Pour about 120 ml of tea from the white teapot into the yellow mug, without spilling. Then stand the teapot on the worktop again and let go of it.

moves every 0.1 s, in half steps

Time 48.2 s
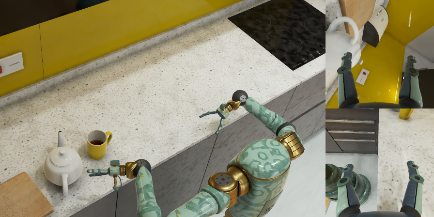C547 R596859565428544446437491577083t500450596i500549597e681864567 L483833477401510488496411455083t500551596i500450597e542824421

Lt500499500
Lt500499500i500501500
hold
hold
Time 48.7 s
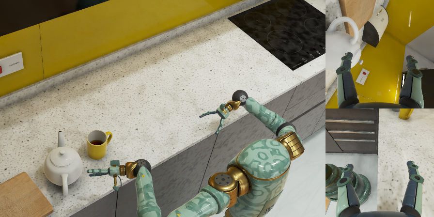C547 R596859565428544446437491577083t500450596i500549597e681864567 L483833477401510488496411455083t500549597i500451597e542824421

done
